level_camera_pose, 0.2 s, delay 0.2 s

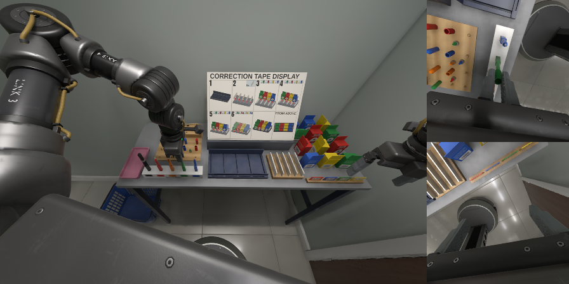R 478 386 198, 0 100 0, 96 0 -27, 110. L -128 457 317, 0 100 0, -1 0 -100, 12. Camera 597, 0 76 65, 100 0 0
R620597299500600500596500473110 L468614329500600500499500400012

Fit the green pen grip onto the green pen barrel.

R619597299 L468616329500600500499500400000
